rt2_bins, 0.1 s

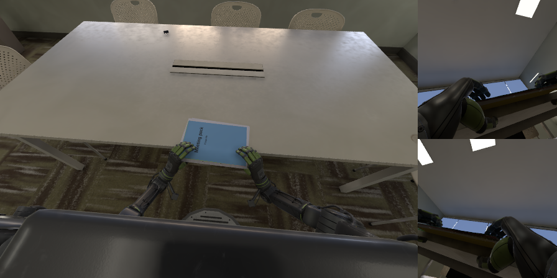R 411 -103 748, 70 71 -8, 11 1 99, 46, tips 15 16 124, 21 77 125, 4 77 125, -12 78 121, -27 80 109. L 413 105 751, 71 -70 -7, -11 0 -99, 46, tips 15 -16 125, 21 -77 125, 4 -77 125, -13 -78 122, -28 -80 109. Base. Head 5 58. Camera 90 5 1378, 53 4 -84, 8 -100 0

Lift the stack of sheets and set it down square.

0 128 128 128 128 128 128 132 128 128 128 128 128 128 128 128 128 128 128 128 128 128 128 127 128 128 128 128 128 132 128 128 128 128 128 128 128 128 128 128 128 128 128 128 128 128 128 128 128 128
